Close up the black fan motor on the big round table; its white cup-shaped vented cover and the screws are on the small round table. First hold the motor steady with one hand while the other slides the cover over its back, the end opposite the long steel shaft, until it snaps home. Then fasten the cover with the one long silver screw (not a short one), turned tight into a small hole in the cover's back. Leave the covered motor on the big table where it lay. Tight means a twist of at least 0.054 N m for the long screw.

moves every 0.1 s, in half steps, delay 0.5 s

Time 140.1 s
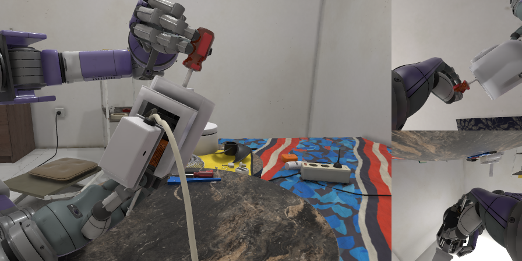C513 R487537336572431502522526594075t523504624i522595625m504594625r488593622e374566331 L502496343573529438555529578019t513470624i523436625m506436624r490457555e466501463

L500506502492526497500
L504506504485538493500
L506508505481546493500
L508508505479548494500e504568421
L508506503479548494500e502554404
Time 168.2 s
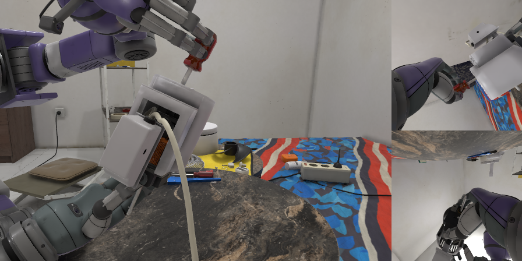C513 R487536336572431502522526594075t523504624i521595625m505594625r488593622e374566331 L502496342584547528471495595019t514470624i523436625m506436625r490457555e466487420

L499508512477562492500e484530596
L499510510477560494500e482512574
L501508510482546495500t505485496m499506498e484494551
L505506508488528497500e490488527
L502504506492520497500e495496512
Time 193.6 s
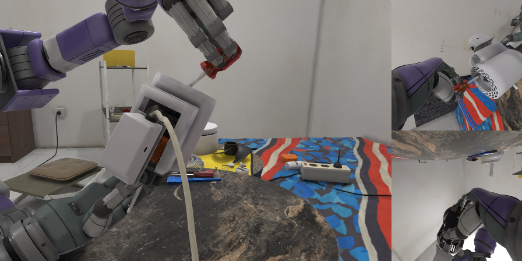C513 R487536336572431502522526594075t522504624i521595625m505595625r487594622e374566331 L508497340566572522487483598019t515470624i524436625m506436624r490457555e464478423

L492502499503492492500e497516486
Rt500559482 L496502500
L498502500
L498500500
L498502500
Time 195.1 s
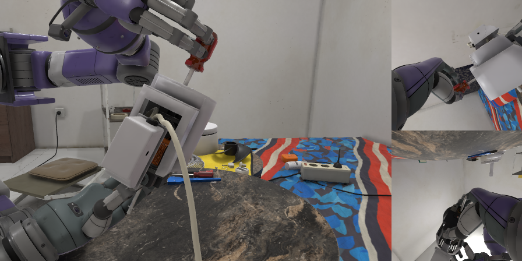C513 R487536336572431502522526594075t525504624i521595625m505594625r488593622e374567331 L502496342587546519477501597019t515470624i524436625m506436624r490457555e469503422

Rt496559482 L501510512479558492500
L503508508482546495500
L506506505484536497500
L508506503488532497500t505485496e494528504
L508508503488534497500e496566472
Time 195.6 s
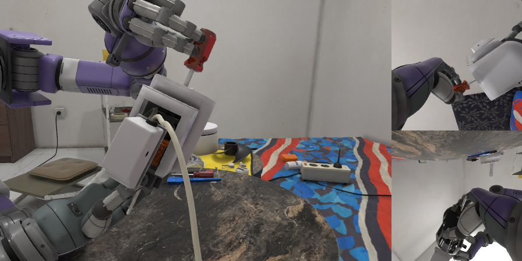C513 R487536336572431502522526594075t525504624i521595625m504594625r487593622e374566331 L502496343586536464529521593019t514470624i524436625m506436624r490457555e470516448

Rt495559482r501491500 L508510503484544495500e494586446
L508510503479550494500e494576428
L508508503477552492500
L506508502479550492500
L506508500481548493500
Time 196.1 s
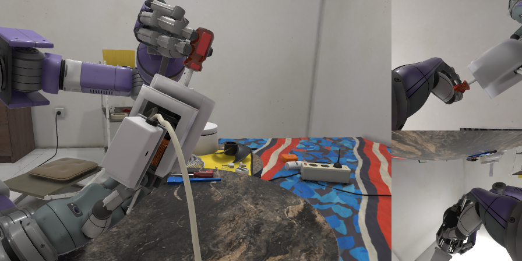C513 R487536336572431502522526594075t524504624i521595625m504594625r487593622e374566331 L502496344567524430563531571019t513470624i524437625m506436624r490457555e466519460

L504506500484542495500
L502500498492524497500
L502494498
L502490500
L500492500504494502500
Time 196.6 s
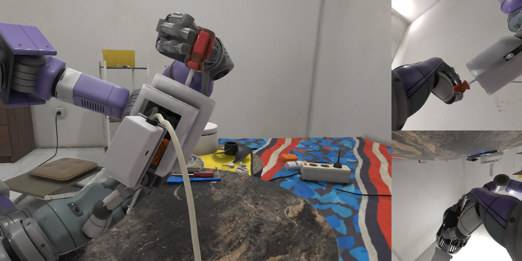C513 R487536336572431502522526594075t524504624i521595625m504594625r487593622e374566331 L503497345529504404589536529019t514471624i524437625m506436624r490457555e466534443

L498490498512478503500
L494490496522460504500
L489492491533446505500
Rt495559482 L487492487539442507500
L491492485539444509500
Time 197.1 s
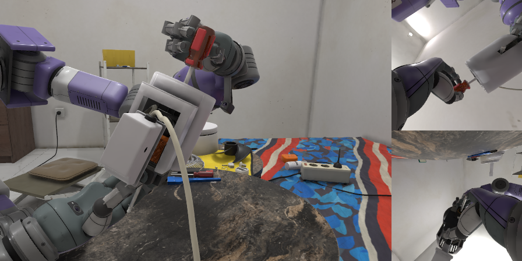C513 R487536336572430502522526594075t523504624i521595625m504594625r487593622e374566331 L503496345510496401593534509019t515471624i524437625m506437624r490457555e467529432

L495492486537448511500
L499494484539450515500e511414493
L505496482546444520500
L514498477552436524500
L521498482550434528500
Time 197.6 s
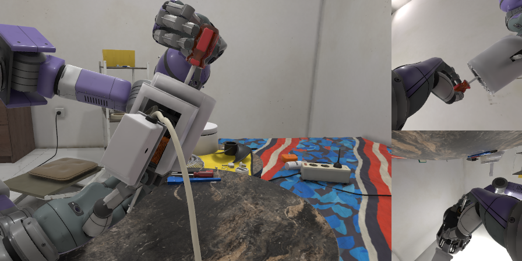C513 R487536336572431502522526594075t523504624i521595625m504594625r487593622e374566331 L503495343546521414580531551019t516471624i524436625m506437624r490457555e468525450

L521502486547438530500
L517504493541446531500
L514504495532454527500
L508502499520470518500
hold
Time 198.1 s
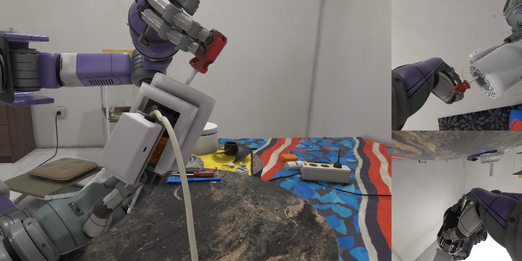C513 R487536336572431502522526594075t522504624i521595626m504595625r487594622e374566331 L505496339573557462540510591019t516471624i524436625m506437624r490457555e471503443

hold
Rt498559482
L498498500502498498500
L488494505503484482500
Re502498502 L477488510503468462500e502510496
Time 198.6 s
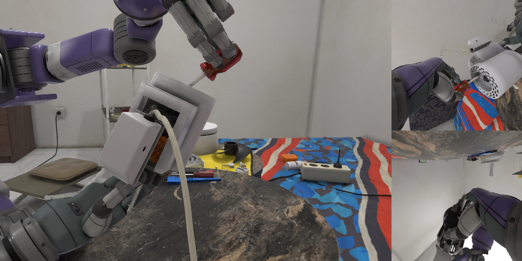C513 R487536336572431502522526594075t522504624i521595626m504595625r487594622e374566331 L509498339560578515497483599019t516471624i524436625m506437624r490457555e467488419

Re502498504 L471486510502460452500e500520478
L470492504504460452500e495532460
L474496500505468459500t501485496i498510497m500504499e492534452
L482498499504480474500e493530462
L488500499503488486500e494518476
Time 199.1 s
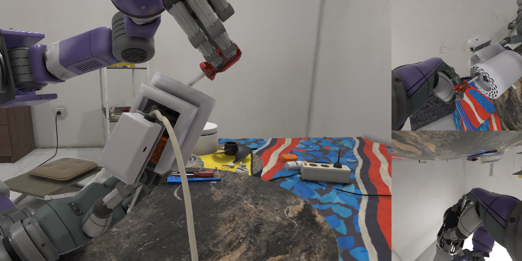C513 R487536336572431502522526594075t522504624i521595625m504595625r487594622e374566331 L509498340563575520490482598019t516471624i524436625m506437624r490457555e466487419

L494502498e497508488
L498504500
hold
L498502500
L498502500500502500500
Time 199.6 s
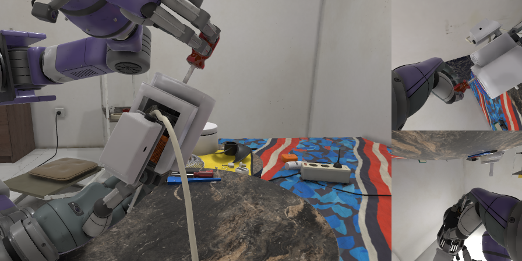C513 R487536336572431502522526594075t522504624i521595625m504595625r487594622e375566331 L503495342577549542457489590019t515471624i523436625m506437625r490457555e465495410

L498502502496516498500
L496502506488532495500
Rt499559482 L495502510483542493500
L495502510481548493500
L497502510481550493500
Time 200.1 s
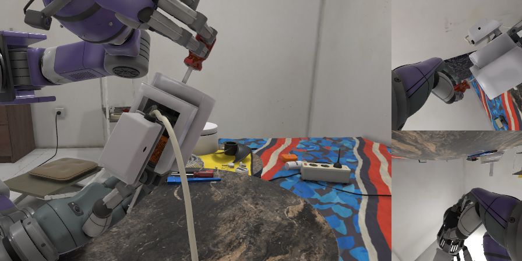C513 R487536336572431502522526594075t522504624i521595625m504595625r487594622e375567331 L502495342577545545454490588019t515470624i523436625m506436625r490457555e465496409

L497504512479554494500t503485496m500506498
L499504512477558492500e501540610
L499506512477562492500e491534613
L501508512477562492500e484526600
L501510510477560492500e481512588
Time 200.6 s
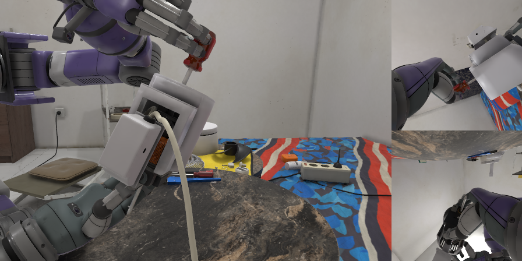C513 R487536336572431502522526594075t523504624i521595625m504594625r487593622e374567331 L502496342588545515482502598019t514470624i523436625m506436625r490457555e470503424

L503510508481552493500
L507506507484540495500t505484496i499509497
L506504505486530497500e495518510
L508504505488528497500
L506506504488536495500
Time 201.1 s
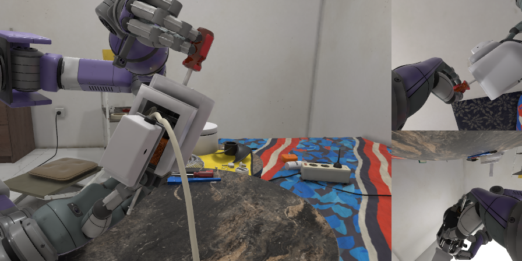C513 R487536336572431503522526594075t523504624i521595625m504594625r487593621e374566331 L501496343584535458536521591019t513471624i523437625m506436625r490457555e469513453

L508504503483546493500e497588442
L508504503479550492500e498580424
L508506505479550492500
L508506503481548493500
L508504499481546493500
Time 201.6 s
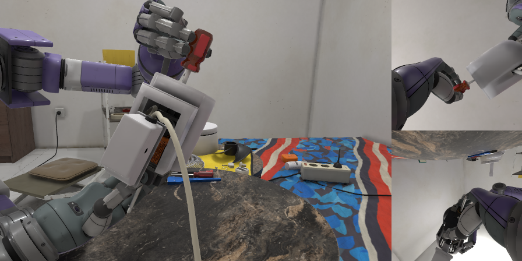C513 R487536336572431502522526594075t523504624i521595625m504594625r487593622e375566331 L501497344564522426567530567019t514471624i523437625m506436625r490457555e466517461

L506500500488534495500
L502496500494518496500
L502490500
L502488500
L500490500506490502500
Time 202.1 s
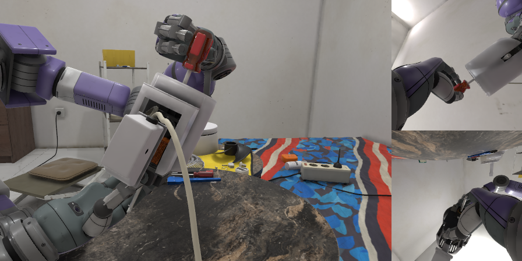C513 R487536336572431502522526594075t523504624i521595625m504594625r487593622e375566331 L502497345530505405589533530019t515471624i523436625m506437625r490457555e467532443

L496492498516470505500
L492492495527454506500
L489492489535444507500
Rt496559482r500490500 L489492485539442509500
L491492487537448509500
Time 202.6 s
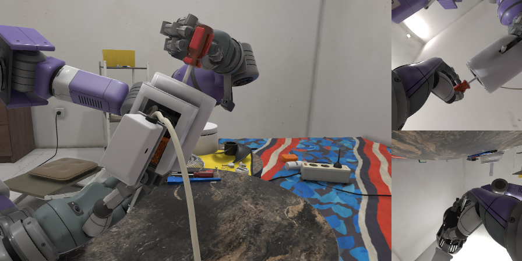C513 R487536336572431502522526594075t523504624i521595625m504594625r487593622e375566331 L503495345510497401594532509019t515471624i523436625m506437625r490457555e468528434

L497494486535450511500
L501496484539448515500
L507496481546442520500e511426439
L514496479550436526500e508424403
L521498482548434528500e499424388
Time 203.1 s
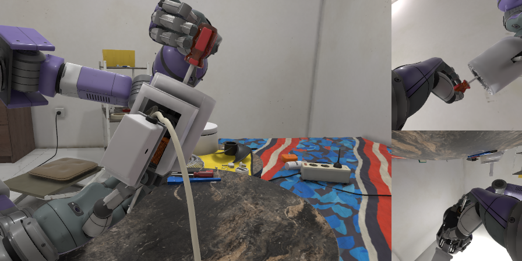C513 R487536336572431502522526594075t523504624i521595625m504594625r487593622e375566331 L503495343549523416579528554019t515471624i523436625m506437625r490457555e468521452

L521500488545438531500e487426389
L517504493538448529500
L516504495530456526500
L508502499517474515500
L502500502506490505500
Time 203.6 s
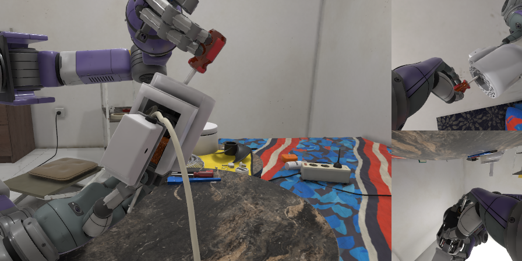C513 R487536336572431502522526594075t523504624i521595625m504594625r487593621e375567331 L505496339573559466538507592019t515471624i523436625m506437625r490457555e470499443

hold
hold
hold
L498498500t501485495i500509497
hold
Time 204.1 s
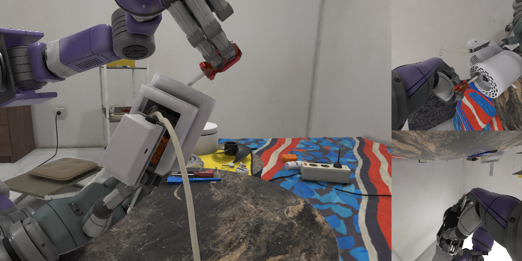C513 R487536336572431502522526594075t523504624i521595625m504594625r487593621e375566331 L509498339561578515498482598019t515471624i523436625m506437625r490457555e466485419

L498498498
hold
hold
hold
L488494505496480476500e506518504
Re502502498 L477490510494458452500e507536493
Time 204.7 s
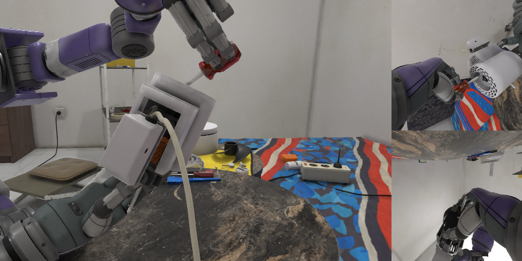C513 R487536336572431502522526594075t523504624i521595625m504594625r487593621e375566331 L509498340560578517497481598019t515471624i524437625m506437625r490457555e466485419

Re502500500 L470490506498454446500e502540470
L470490502502460450500e493546444
L476494500503470462500e492548450
L482500499504480476500e491530461
Le494514480
L496502500t503484496i498508498m499506497
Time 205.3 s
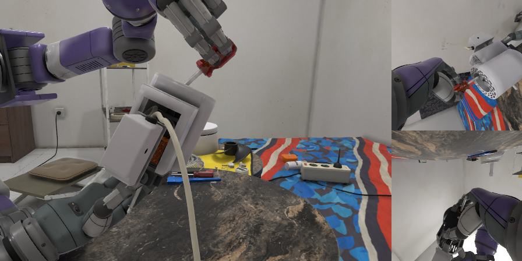C513 R487536336572431502522526594075t523504624i521595625m504594625r487593621e375566331 L507497341569568525479485597019t515471624i524437625m507437625r490457555e467489419

Rt495559482m501480498 L498504500
hold
L498502498
L498502500500502498500
L496502502494518496500
